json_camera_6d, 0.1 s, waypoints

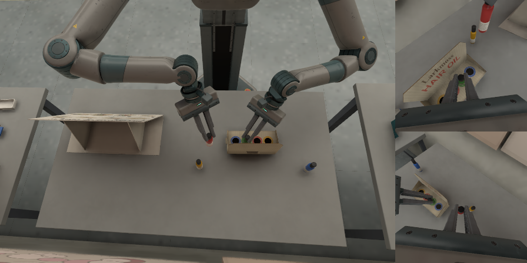R 39 13 851, 29 71 64, -88 46 -13, 18. L 201 22 973, -35 70 62, -73 -62 29, 18. Base. Camera 1858, -6 -37 -93
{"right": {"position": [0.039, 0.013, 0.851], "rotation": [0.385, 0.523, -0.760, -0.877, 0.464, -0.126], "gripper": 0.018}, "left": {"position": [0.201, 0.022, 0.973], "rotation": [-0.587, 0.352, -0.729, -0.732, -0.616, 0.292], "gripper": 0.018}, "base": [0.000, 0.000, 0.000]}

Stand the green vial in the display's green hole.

{"right": {"position": [0.069, -0.005, 0.850], "rotation": [0.405, 0.514, -0.756, -0.864, 0.485, -0.134], "gripper": 0.012}, "left": {"position": [0.201, 0.023, 0.973], "rotation": [-0.587, 0.352, -0.729, -0.732, -0.616, 0.291], "gripper": 0.029}, "base": [0.000, 0.000, 0.000]}
